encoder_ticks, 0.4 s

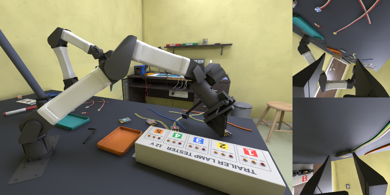R joints -3 58 50 39 123 40, 649 -404 13, 43 -57 -70, 80 59 1, 54. L joints 25 -10 129 33 44 -35, 275 83 96, -1 -79 -61, 95 18 -25, 75. Camera 254 -734 279, 31 91 -30, 95 -33 -2
2009,2706,2621,2489,3446,2507,54,2335,1938,3515,2418,2549,1649,75

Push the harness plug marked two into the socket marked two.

2009,2706,2621,2489,3447,2505,46,2335,1938,3515,2418,2549,1649,75
